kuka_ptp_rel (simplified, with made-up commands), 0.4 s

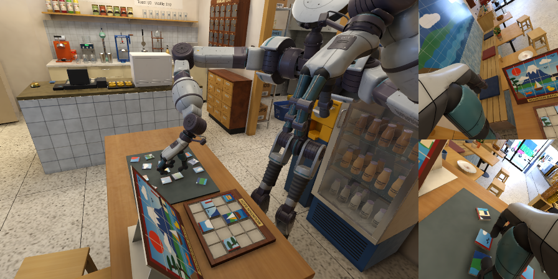R joints 104 50 -125 114 -146 63 -74, 648 -239 45, -1 -1 -100, 96 -29 0, 29, tips 24 24 133, 24 92 135, 9 54 92. L joints 85 56 -38 114 65 -103 42, 648 304 505, 0 0 -100, -100 0 0, 119, tips 22 14 152, 30 -130 154, 6 -130 154. Torso joints 543. Base. Camera 1091 474 666, -60 -65 -47, -75 66 5

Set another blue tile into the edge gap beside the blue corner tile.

R: PTP_REL {A1 -3.37, A2 6.08, A3 2.57, A4 -2.35, A5 -1.37, A6 -4.35, A7 -6.11}
R: GRIP(29.3)
L: PTP_REL {A1 -0.45, A2 0.10, A3 -0.12, A4 -0.13, A5 -0.06, A6 0.32, A7 -0.11}
SET_torso({t1 1.5})
